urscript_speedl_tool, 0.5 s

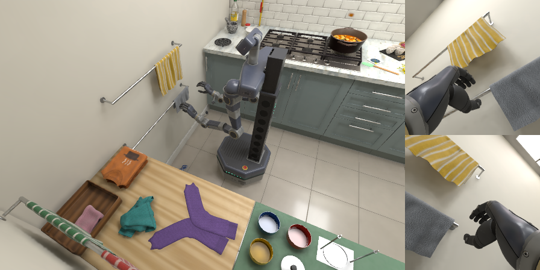R -103 1141 1596, -90 18 40, -16 -98 8, 41, tips 15 19 124, 21 75 125, 4 75 125, -13 76 122, -27 78 109. L -232 1140 1330, -86 17 49, 15 98 -8, 41, tips 15 -19 125, 21 -75 125, 4 -75 125, -13 -76 122, -27 -78 109. Base. Camera 1899, -4 75 66, 100 6 0

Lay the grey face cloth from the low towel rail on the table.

speedl(in_tool([0.086, 0.012, 0.106, -0.37, 0.24, -0.03]), a=5) # right
rq_move(147) # right
set_thumb([0.000, 0.000, 0.000]) # right
set_index([0.000, 0.000, 0.000]) # right
set_middle([0.000, 0.000, 0.000]) # right
set_ring([0.000, 0.000, 0.000]) # right
set_little([0.000, 0.000, 0.000]) # right
speedl(in_tool([0.078, -0.011, 0.107, 0.36, 0.19, 0.04]), a=5) # left
rq_move(145) # left
set_thumb([0.000, 0.000, 0.000]) # left
set_index([0.000, 0.000, 0.000]) # left
set_middle([0.000, 0.000, 0.000]) # left
set_ring([0.000, 0.000, 0.000]) # left
set_little([0.000, 0.000, 0.000]) # left
set_base([0.000, 0.000, 0.000])
